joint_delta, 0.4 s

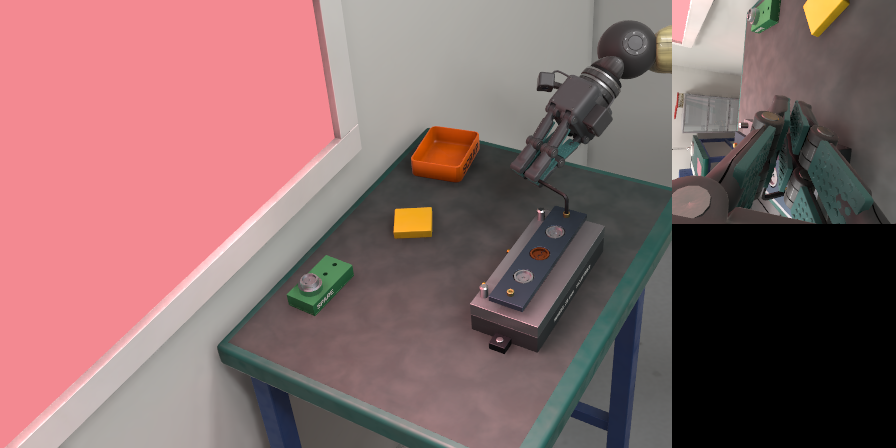R joints 94 54 93 99 136 50 -140, 795 -111 909, 13 86 -50, -8 -49 -87, 4. Torso joints 402. Camera 119 808 1746, 61 -48 -62, -69 -71 -13

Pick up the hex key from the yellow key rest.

R504500501500499503502496
